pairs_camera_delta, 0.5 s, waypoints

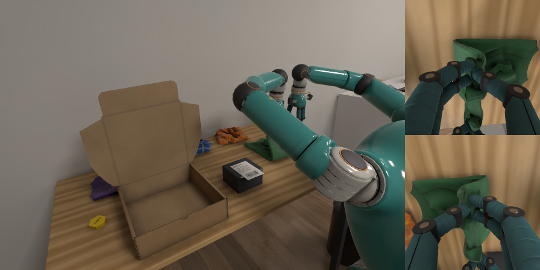R 429 -56 1083, 5 89 46, 40 40 -82, 0, tips 0 -11 145, 12 4 146, -12 5 146. L 317 -23 1041, 4 89 45, -41 -40 82, 0, tips 0 8 145, 12 -5 146, -12 -7 146. Base. Camera 1362, -9 -92 -39

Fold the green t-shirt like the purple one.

R: position x=-23 y=-3 z=+55 rotation rx=+3.9 ry=-1.9 rz=+1.7 thumb thumb_x=+0 thumb_y=+27 thumb_z=-16 index index_x=+0 index_y=-21 index_z=-12 middle middle_x=+0 middle_y=-21 middle_z=-12 | L: position x=-21 y=-1 z=+53 rotation rx=+3.7 ry=-1.0 rz=+1.6 thumb thumb_x=+0 thumb_y=-25 thumb_z=-16 index index_x=+0 index_y=+21 index_z=-12 middle middle_x=+0 middle_y=+20 middle_z=-11 | base forward=+0 left=+0 turn_left=+0.0
